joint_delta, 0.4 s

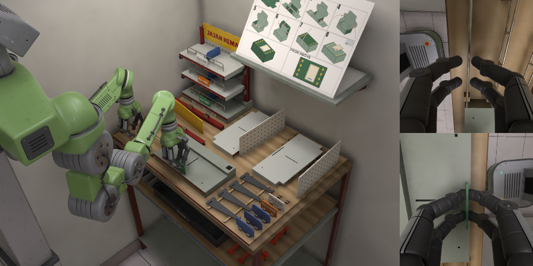R joints -23 -7 74 34 116 138 -29, 486 -71 932, -5 -22 -97, -100 6 4, 0, tips 18 -5 146, 18 8 146, -18 6 145, -18 -6 145. L joints 1 -11 61 60 124 143 -62, 501 209 931, 0 0 -100, 100 -8 0, 12, tips 18 14 147, 18 -14 147, -18 -14 147, -18 14 147. Torso joints 770. Base. Camera -279 -987 2062, 53 55 -64, 68 -73 -6

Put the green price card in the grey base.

R504510493493507502496501t500525484i500464476m500466477r500533478 L500500500500500500500501t500500499i500500500m500500500r500500500
